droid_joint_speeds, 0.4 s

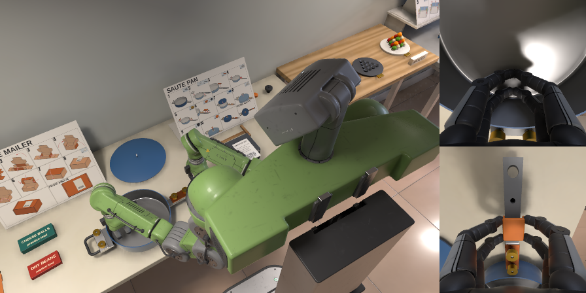R joints -36 10 45 48 134 129 -16, 477 92 889, 0 0 -100, -100 -10 0, 31, tips 18 -21 146, 18 25 146, -18 24 146, -18 -23 145. L joints 33 6 29 68 134 128 106, 455 443 837, 1 0 -100, -100 -9 -1, 0, tips 19 8 145, 18 -3 145, -18 -5 145, -18 6 146. Torso joints 755. Base. Camera -262 354 2041, 57 -28 -77, -48 -88 -3

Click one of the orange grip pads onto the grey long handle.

[0.00, 0.04, -0.03, -0.02, 0.01, -0.02, 0.01, 0.87, 0.000, 0.000, 0.000, 0.000, 0.000, 0.000, 0.000, 0.000, 0.000, 0.000, 0.000, 0.000, 0.00, 0.00, 0.00, 0.00, 0.00, 0.00, 0.00, 1.00, 0.000, -0.014, -0.004, 0.000, 0.013, -0.006, 0.000, 0.017, -0.006, 0.000, -0.016, -0.006, 0.000, 0.000, 0.000, 0.000]
